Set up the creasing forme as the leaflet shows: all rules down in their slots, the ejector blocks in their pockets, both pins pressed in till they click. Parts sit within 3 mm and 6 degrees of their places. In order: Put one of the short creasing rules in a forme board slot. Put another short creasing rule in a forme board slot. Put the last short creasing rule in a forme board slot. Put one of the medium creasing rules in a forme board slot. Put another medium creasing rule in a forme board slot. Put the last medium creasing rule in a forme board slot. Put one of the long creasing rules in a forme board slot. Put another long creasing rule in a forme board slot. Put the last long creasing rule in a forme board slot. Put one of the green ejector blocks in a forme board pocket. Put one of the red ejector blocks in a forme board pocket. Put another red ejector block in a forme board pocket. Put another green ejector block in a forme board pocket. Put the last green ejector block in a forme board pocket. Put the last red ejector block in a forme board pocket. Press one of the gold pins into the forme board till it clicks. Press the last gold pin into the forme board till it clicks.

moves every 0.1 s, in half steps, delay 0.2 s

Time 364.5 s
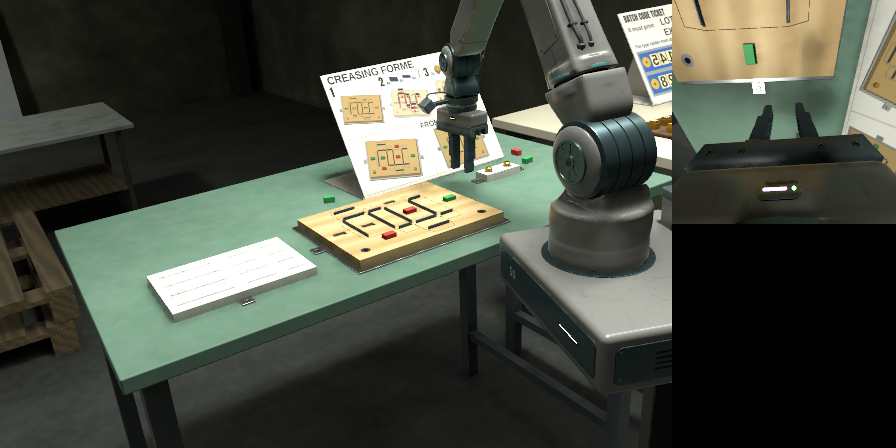C522 R563609594499600500446500584032e575492531

R575504572500496500500
R575504575
R576504574501498501500
R576506574503498500500
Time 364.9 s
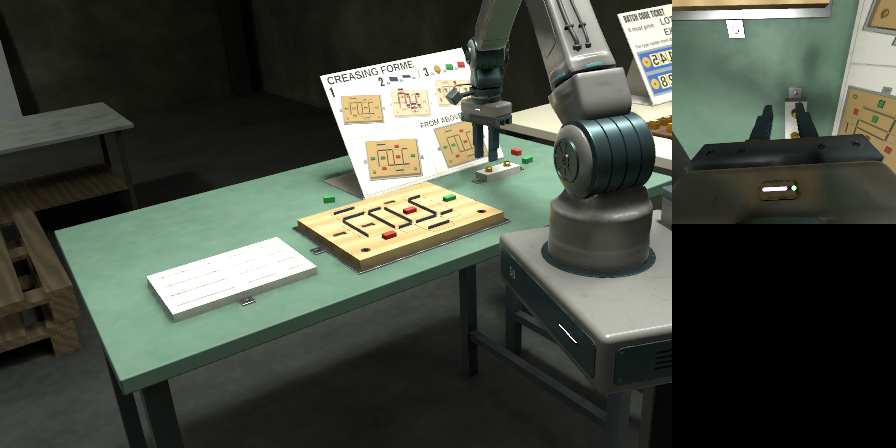C522 R579610610499600500444500583032e582498541

R576508574501496499500
R575512572
R570516568500498500500e529552549
R564520563501498501500e527554544
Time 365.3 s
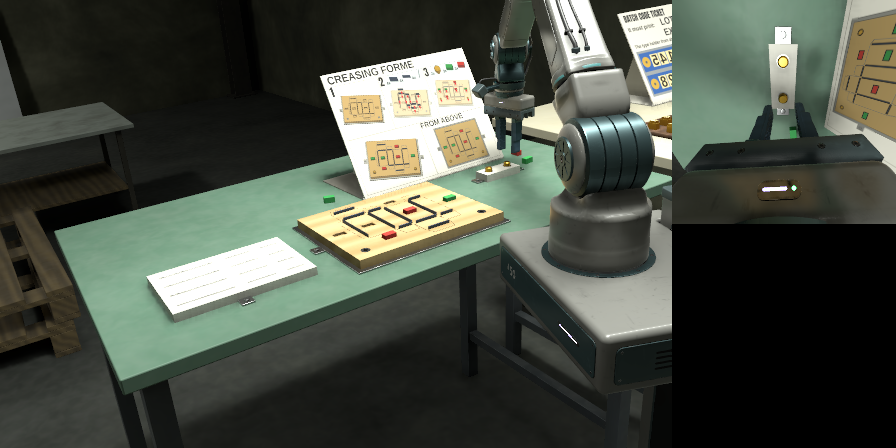C522 R595612626500600500442500582032e589507551

R547522546501496501500
R529522527
R510514512501498499500
R503508503
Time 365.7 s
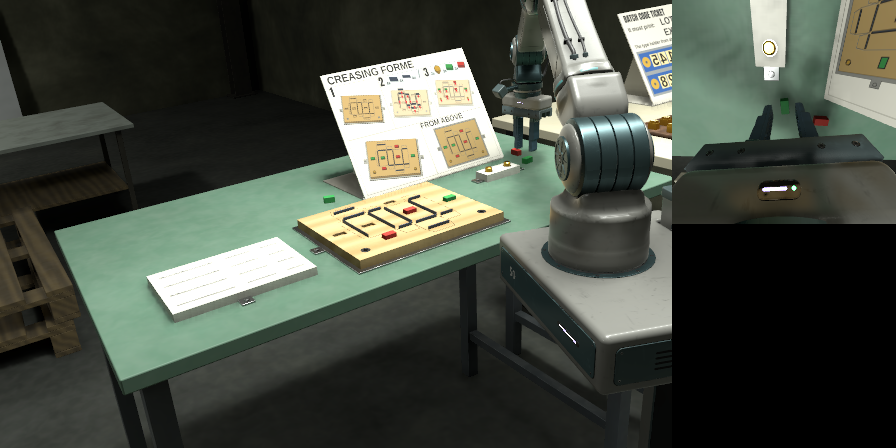C522 R606616636499600500441499581032e594517559

R500502500
hold
R500500500
hold
hold
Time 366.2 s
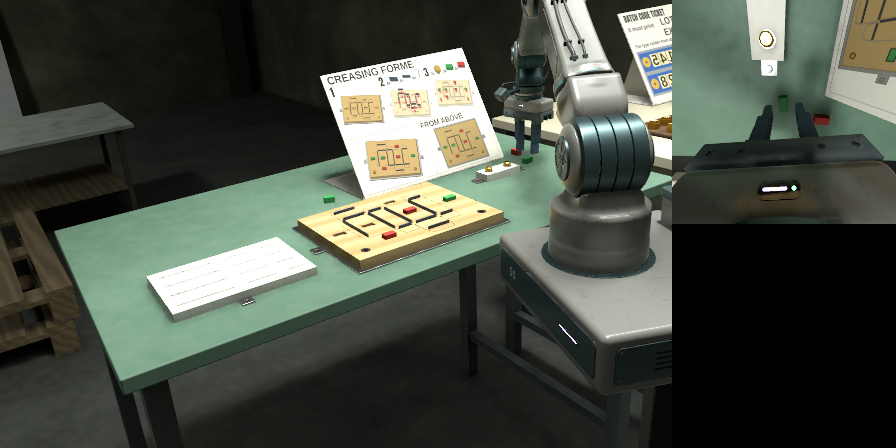C522 R606617636500600500440499580032e594518559

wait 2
R500508500
R501516499
R501520499
R501520499
R500514500
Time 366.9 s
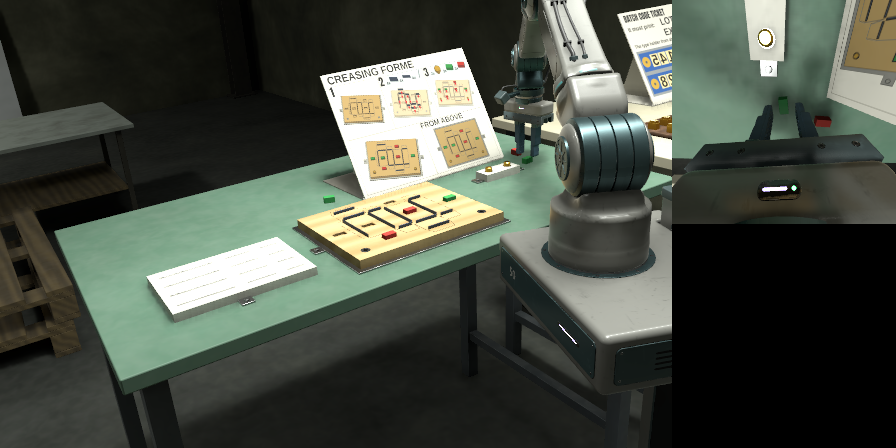C522 R606620636500600500440500580032e594519560

R500508500
hold
hold
R500500500500500500477
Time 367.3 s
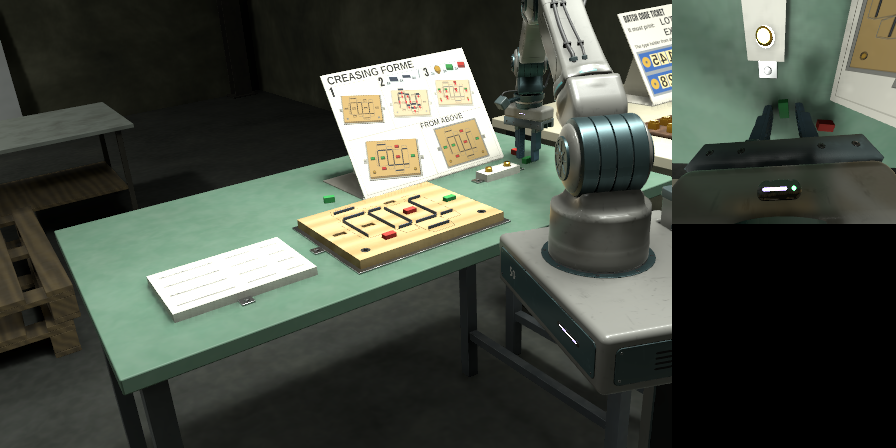C522 R607622636500600500440500580032e594520561

hold
hold
hold
hold
R500500500500500500496
R500500500500500500504
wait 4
R500482500
R497466497
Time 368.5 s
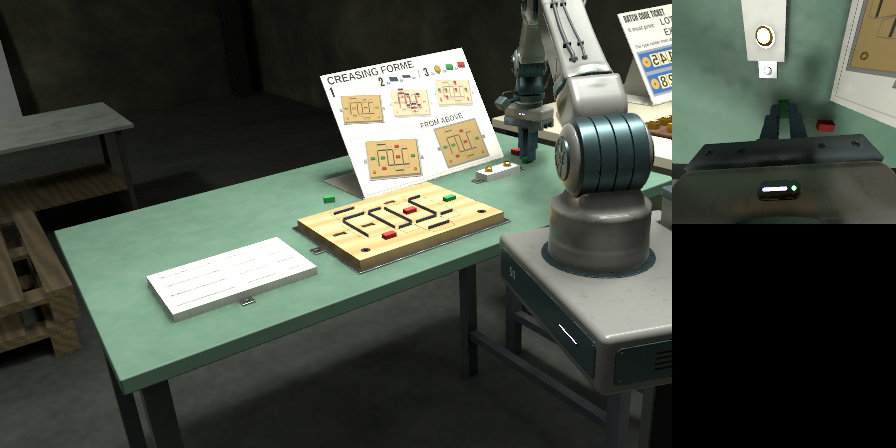C522 R607622636500600500440500580013e594520561

R484458485
R466462469500502500500
R443466452
R429472439500502500500
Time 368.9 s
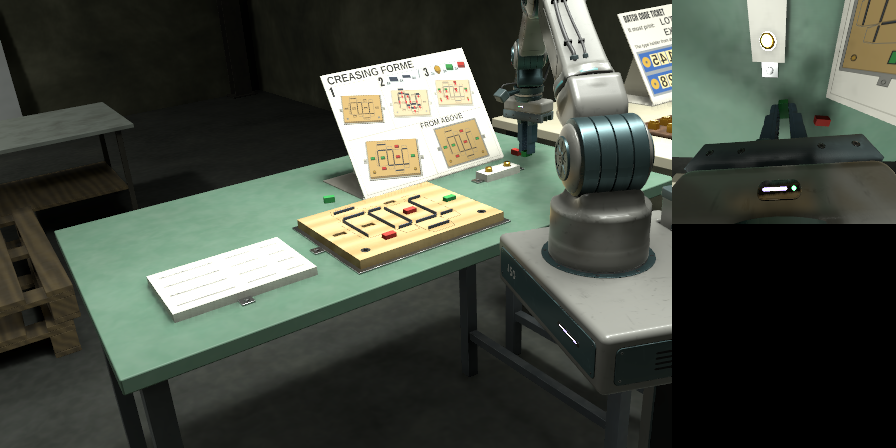C522 R604616634500600501441499580013e592514557

R421480429
R420484428497502500500
R418488429497504500500
R418490429
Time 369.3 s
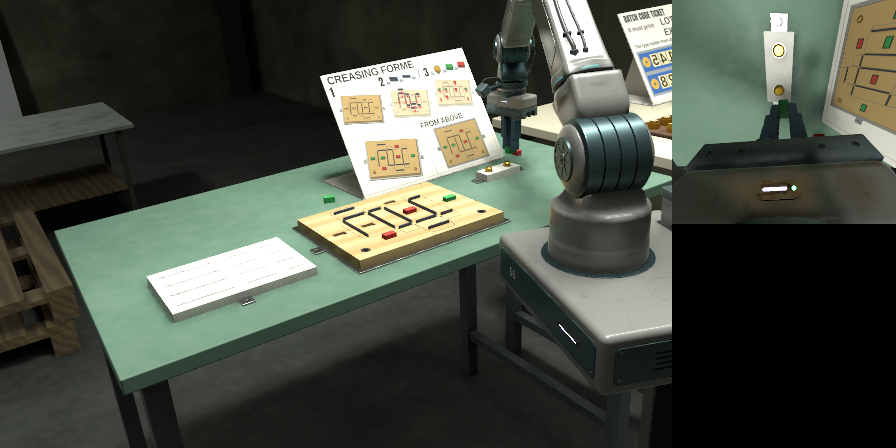C522 R589610621500600501442499581013e585503546

R418492426500502500500
R418492426500502500500
R420494428500504500500
R418496429
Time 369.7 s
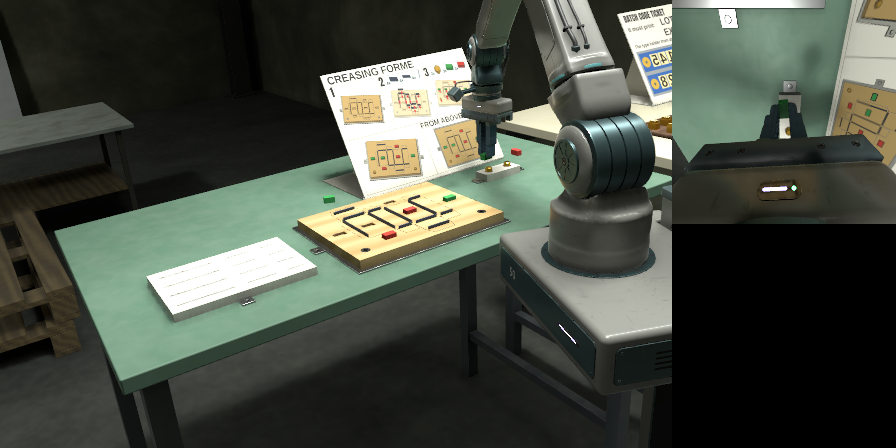C522 R571608606500600501444499583013e577495535

R418496429
R420498428499502501500
R420500428
R418500429500504500500
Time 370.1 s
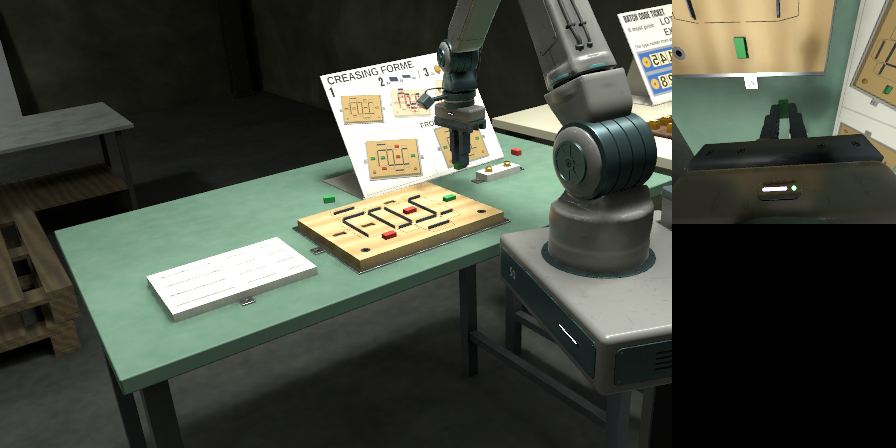C522 R554608591500600501445499584013e571491526

R417500428
R418502426499502499500
R420504428499502499500
R418506429500502500500
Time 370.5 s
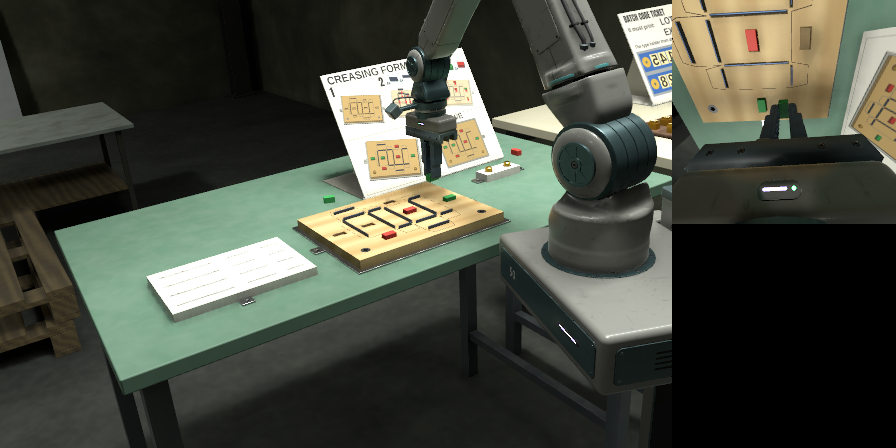C522 R536608575499600501447499585013e565488518

R420506428499502501500
R420508428499502501500
R424512432500504500500
R430516437
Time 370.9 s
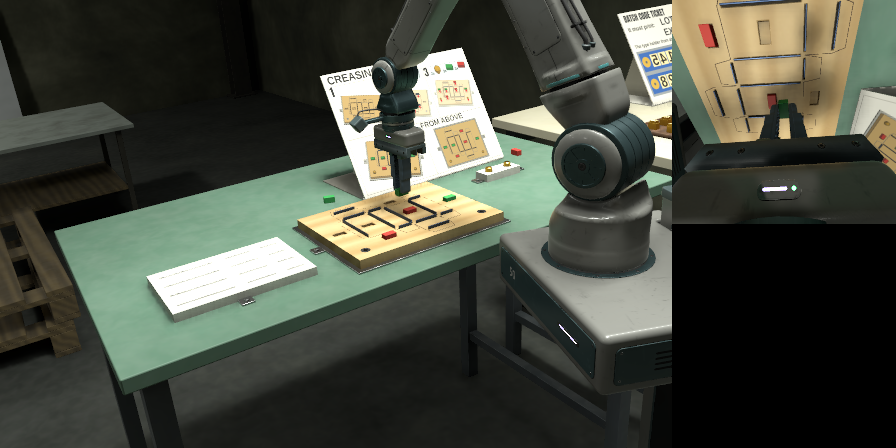C522 R519609560499600500449499586013e558488512

R446520452500502500500
R465520470499502501500
R485514486
R496506496
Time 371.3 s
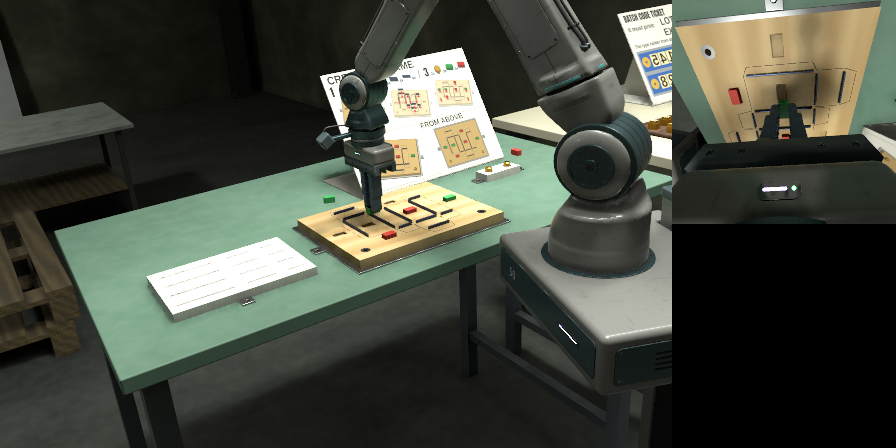C522 R505613548500600501450499587013e551491510

R500502500
hold
hold
hold
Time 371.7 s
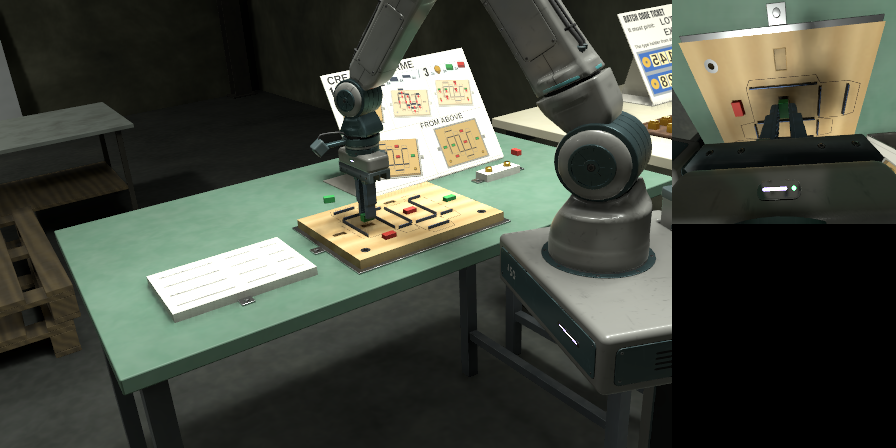C522 R504614547499600500451500587013e551491510

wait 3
R500500500
hold
hold
R500508500
R500516500
R500518500
R500514500
R500510500
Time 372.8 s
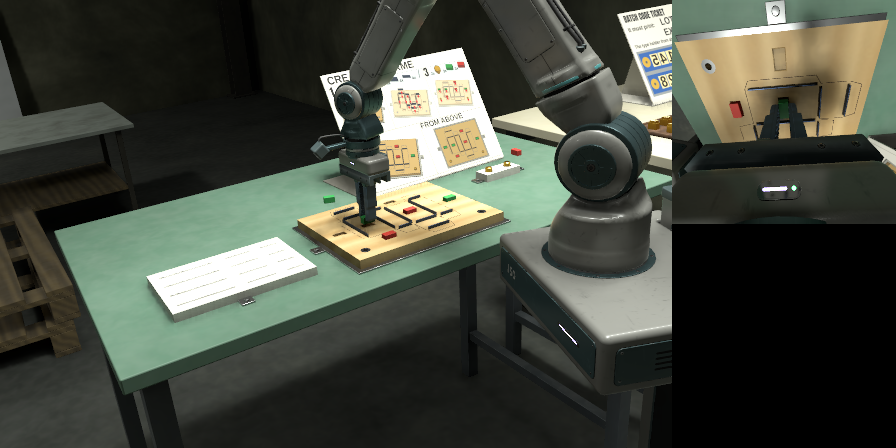C522 R504616547499600500451500587013e549492511

R500506500
hold
hold
R500500500500500500514
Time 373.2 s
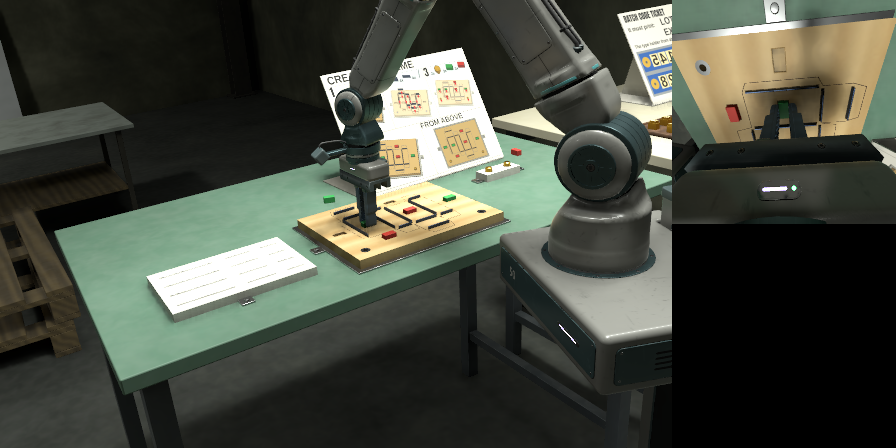C522 R504618548499600500451500587013e548493512

R500500500500500500511
hold
hold
hold
